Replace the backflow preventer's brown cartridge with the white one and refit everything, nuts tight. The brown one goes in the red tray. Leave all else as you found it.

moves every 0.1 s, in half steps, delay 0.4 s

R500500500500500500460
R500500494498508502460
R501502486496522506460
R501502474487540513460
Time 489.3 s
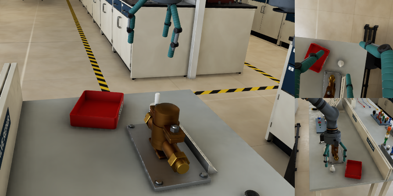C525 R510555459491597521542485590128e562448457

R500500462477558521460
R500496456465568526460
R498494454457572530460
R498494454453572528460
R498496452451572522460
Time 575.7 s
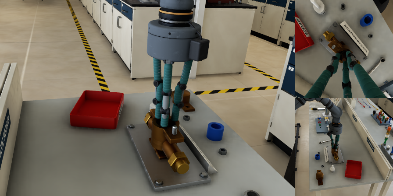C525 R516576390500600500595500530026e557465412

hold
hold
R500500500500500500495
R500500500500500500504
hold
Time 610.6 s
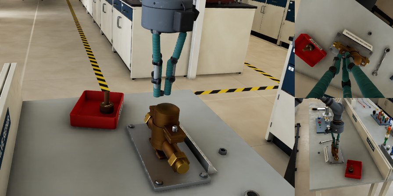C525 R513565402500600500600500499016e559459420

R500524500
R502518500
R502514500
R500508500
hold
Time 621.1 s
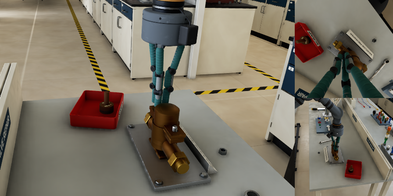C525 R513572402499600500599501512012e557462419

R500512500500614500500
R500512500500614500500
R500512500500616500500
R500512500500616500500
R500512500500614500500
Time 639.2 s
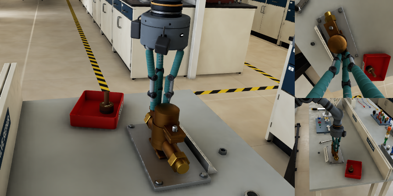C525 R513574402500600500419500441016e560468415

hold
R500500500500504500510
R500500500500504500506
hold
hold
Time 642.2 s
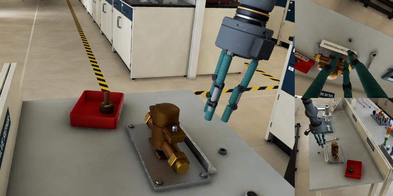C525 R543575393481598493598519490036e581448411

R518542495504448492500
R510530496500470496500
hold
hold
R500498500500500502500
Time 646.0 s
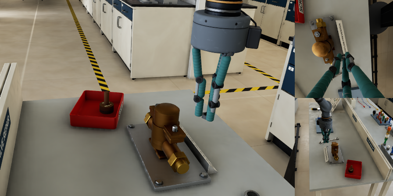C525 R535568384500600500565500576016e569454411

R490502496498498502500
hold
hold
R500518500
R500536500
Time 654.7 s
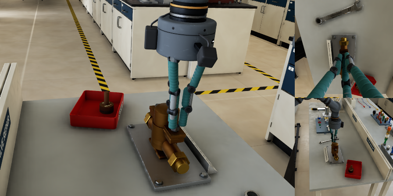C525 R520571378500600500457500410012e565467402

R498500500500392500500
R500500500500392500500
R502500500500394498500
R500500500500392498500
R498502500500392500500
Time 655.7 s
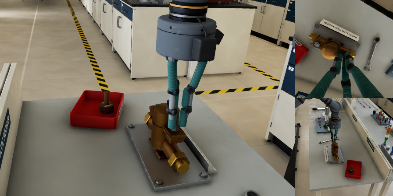C525 R520571378500600500600500490012e561465406

R500500500500392500500
R500500500500400500500
R500500500500436500500
hold
R500500500
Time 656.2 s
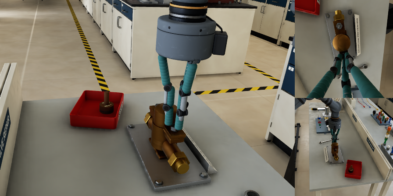C525 R520571378500600500554500584012e560465408

hold
R500502500
R500510500
R500516500500508500500
R500514500500546500500
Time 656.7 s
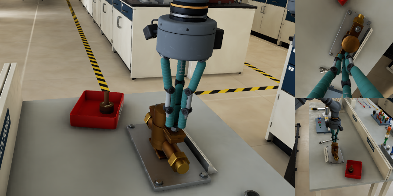C525 R521571378500600500508500600012e559465409

R500514500500588498500
R500514500500610498500
R500514500500614500500
R500514500500614500500
R500514500500614498500e505506484
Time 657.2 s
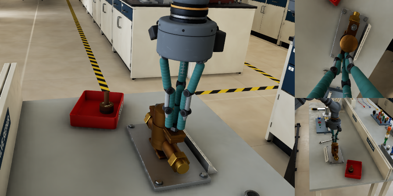C525 R520572378499600500531501595012e559466408

R500514500500614498500
R500512500502614500500
R500512500502614500500
R500512500500614500500
R500512500500614500500
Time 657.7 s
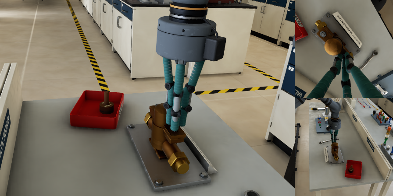C525 R520572378500600499598500522012e560465406

R500512500500614500500
R500512500500614500500
R500512500500614500500
R500512500500614500500
R500512500500614500500
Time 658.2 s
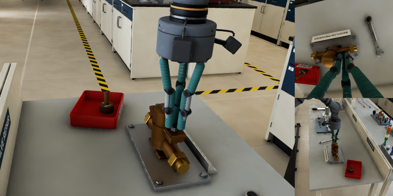C525 R520572378499600500575501434012e562466404

R500512500500614500500
R500512500500614500500
R500512500500614500500
R500512500500614500500
R500512500500614500500
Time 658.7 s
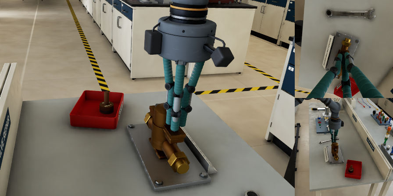C525 R520572378500600500480500402012e564467403

R500512500500614500500
R500512500500614500500
R500512500500614500500
R500512500500614498500
R500512500500614498500
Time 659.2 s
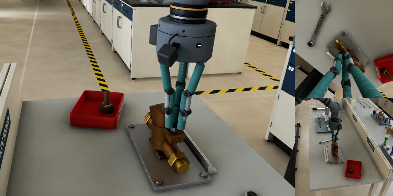C525 R520572378499600500402499478012e565468401

R500512500502614500500
R500512500502606500500e510520492
R500512500500568500500
hold
R500512500500506498500
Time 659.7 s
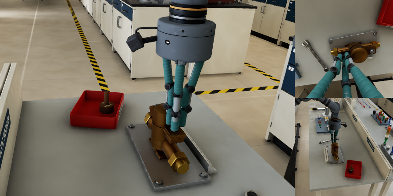C525 R520572378500600499432500573012e567471401

hold
hold
R500504500
R500498500502492500500
R500496500500454500500
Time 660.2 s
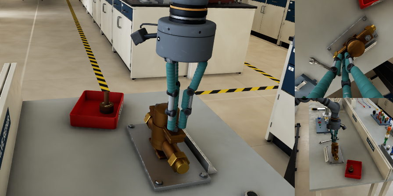C525 R520572378500600499467500594012e569473400

R502498500500412500500
R500498500500392500500
R500500500500388498500
R500500500500388498500
R500500500500388500500
R500500500500388500500
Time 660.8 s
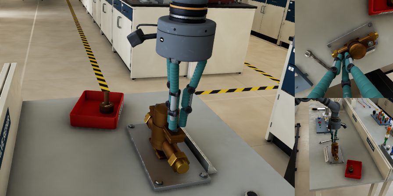C525 R521572378500600500438500578012e568471400

R500500500500388498500
R498500500500388498500
R498500500498388498500
R500500500498388498500
R502500502500388500500
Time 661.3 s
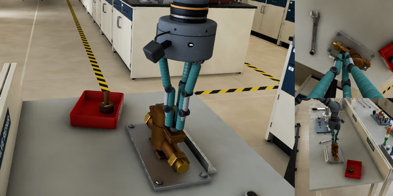C525 R521572378500600501401500486012e566468401

R502502500500390500500
R500500500500390498500
R498500500500388498500
R498500500498388498500
R500500500498388498500
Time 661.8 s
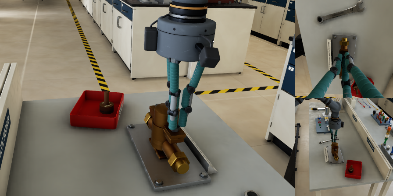C525 R520571378500600500453500411012e564466403

R500500500500388500500
R500500500500388500500
R500500500500388500500
R500500502500388498500
R500500500500388498500
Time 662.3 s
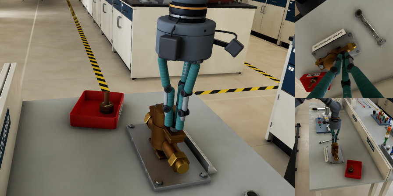C525 R520572378500600500552500415012e562465405

R500500500500388500500
R500502500500388500500e500500500
R500500500500388498500
R500500498500390498500
R500500500500388500500
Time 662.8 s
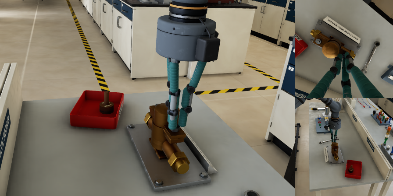C525 R520571378500600500599500513012e560465407

R500500502500396500500
R500500500500434500500
R500502500500476500500
hold
hold
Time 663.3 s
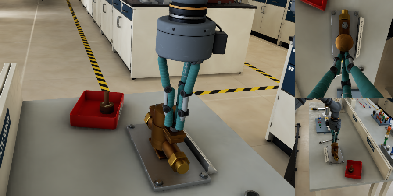C525 R520572378500600500548500588012e560465408

R500508500
R500514500500508500500
R500514500500546500500
R500514500500588500500
R500514500500610500500
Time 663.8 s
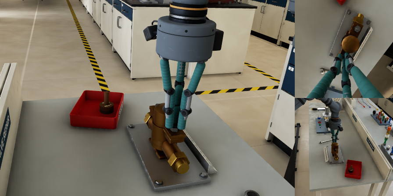C525 R520572378500600500510500599012e559466408

R500514500500614498500
R500514500500614498500
R500514500500614500500
R500514500502614500500
R500514500500614498500
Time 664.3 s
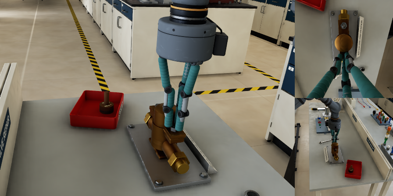C525 R520572378499600500551501586012e560465407

R500512500500614498500
R500512500500614500500
R500512500500614500500
R500512500500614500500
R500512500500614500500
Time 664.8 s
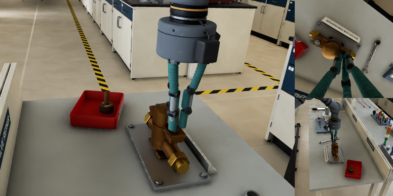C525 R520572378500600500599500488012e561466406

R500512500500614500500
R500512500500614498500e509516486
R500512500500614498500e509514488
R500512500502614500500
R500512500502614500500
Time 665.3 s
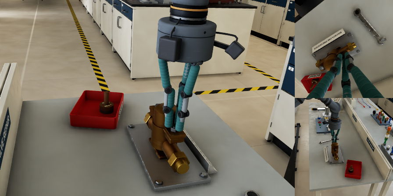C525 R520572378499600500540500408012e562466404

R500512500500614500500
R500512500500614500500
R500512500500614500500
R500512500502614500500
R500512500502614500500
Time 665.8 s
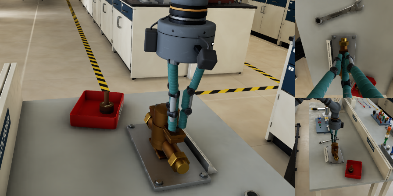C525 R520572378500600500440500420012e564468402

R500512500500614500500
R500512500500614500500
R500512500500614500500
R500512500500614500500
R500512500500606500500
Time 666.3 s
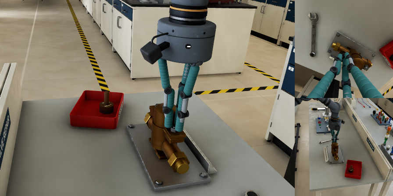C525 R520572378500600500401500511012e566470401

R500512500502568498500
R500512500502526498500
hold
hold
R502504500
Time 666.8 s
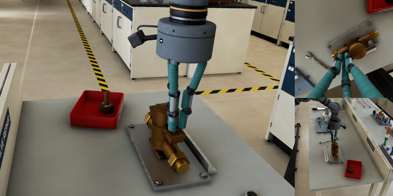C525 R520572378499600499450500587012e568472400

R502498500500494500500
R500496500500456500500
R500496500500416500500
R500500500500396498500
R500502500500392498500
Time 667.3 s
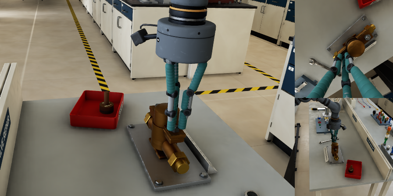C525 R520572378500600500468500595012e568472400

R500500500500392500500
R500498500500394500500
R500500500500394500500
R500502500500392498500
R500500500500392498500
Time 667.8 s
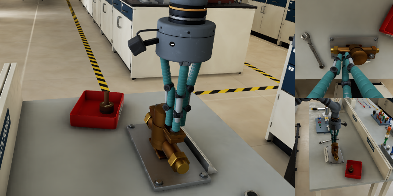C525 R520572378500600500409500542012e567470401

R500500500498394498500
R500500500498394500500
R500500500500394500500
R500500500500392498500
R500500500500392498500e496500502
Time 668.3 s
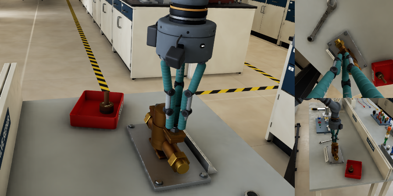C525 R520572378500600501416500446012e565468402

R500500500500394498500
R500500498500394500500
R500500502500392500500
R500500502500392498500
R500500500500392498500
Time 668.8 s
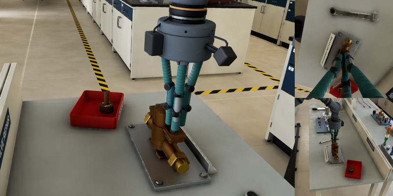C525 R520572378500600500500500400012e563466403

R500502500500394498500
R500500500500394500500
R500500500500394500500
R500500500500392498500
R500500500500392498500
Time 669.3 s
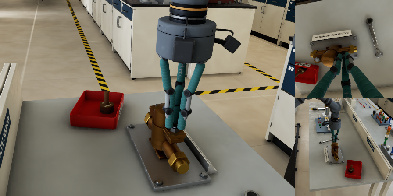C525 R520572378500600500584500446012e562465404

R498500500500394498500
R500500500500394500500
R500500500500392500500
R500500500500400498500
R500500500500436498500
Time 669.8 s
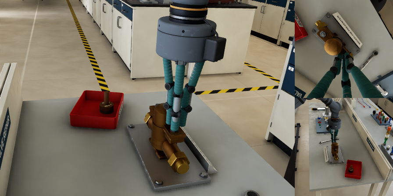C525 R520572378500600500595500532012e560465406

hold
R500500500
hold
R500502500
R500508500
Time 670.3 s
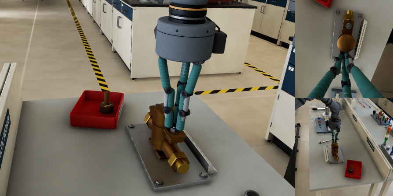C525 R520572378500600500537499593012e559466408

R500514500500506500500
R500512500500540500500
R500512500500576500500
R500512500500594500500
R500512500500598500500
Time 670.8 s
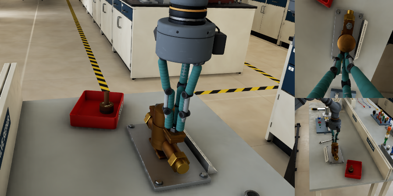C525 R520572378500600500537500593012e559466408

R500512500500598500500
R500512500500598498500
R500512500500598498500
R500512500500598500500
R500512500500598500500e507506486
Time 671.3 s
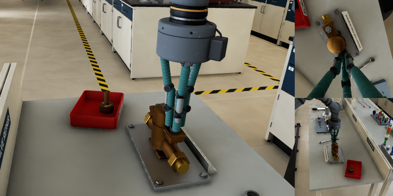C525 R520572378499600500589501546012e560466407

R500512500500600500500
R500512500502600498500
R500512500500590498500
R500512500500558500500
hold
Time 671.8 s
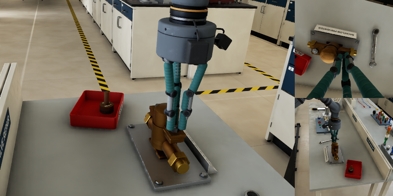C525 R520573378499600499591500459012e561466405

hold
hold
R500504500
R500498500500502500512
R500496500
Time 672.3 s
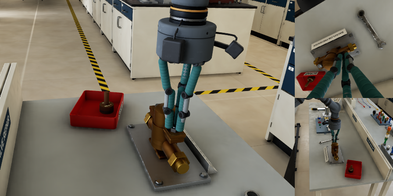C525 R520573378500600500558500419012e562466404

R502496500500500500500
hold
R500502500
R498508500
R500510500
R500508500
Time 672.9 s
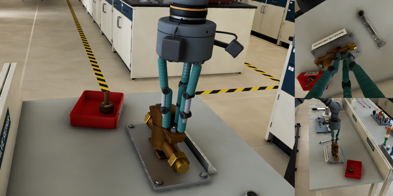C525 R520572378500600500557500418024e562465404

R500506500
hold
hold
R500500500500500500476
hold
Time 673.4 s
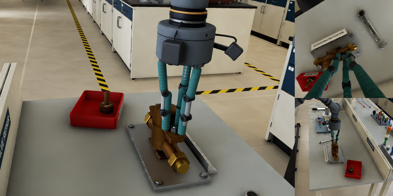C525 R520573378500600500558500418024e562466404

hold
hold
hold
hold
hold
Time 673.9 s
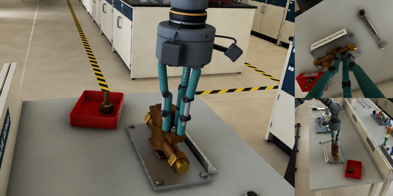C525 R520574378500600500558500418018e562467404

hold
R500500500500514500500
R500500500500528500500
R500500500500536500500
R500500500500536500500
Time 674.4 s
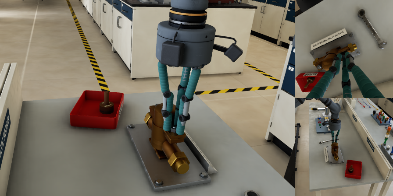C525 R520574378500600500558500418016e562467404

R500500500500536500500
R500500500500536500500
R500500500500536500500
R500500500500536500500
R500500500500538500500
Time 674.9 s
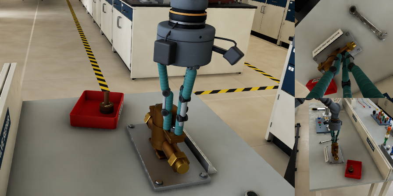C525 R520574378500600500535500406016e562467403

R500500500500536500500
R500500500500524500500
hold
hold
R500500500500504500510
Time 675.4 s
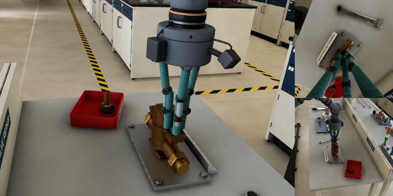C525 R520574378500600500504500400017e562467403

R500500500500504500506
hold
hold
hold
hold
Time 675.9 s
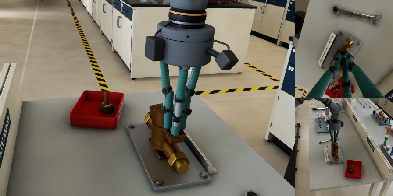C525 R520574378500600500498500400018e563467403

R500468500
R500436502500500502500
R503420512495500514500
R509424524489500523540
R510434533487500529540
R510448537486500531540
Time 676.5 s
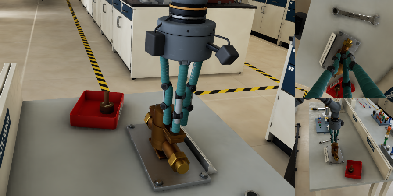C525 R520572378500600500497500400023e563466403

R510454537486500533540
R510454537486500533540
R510454535486500531540
R508456534487500529540
R505466526491500524540
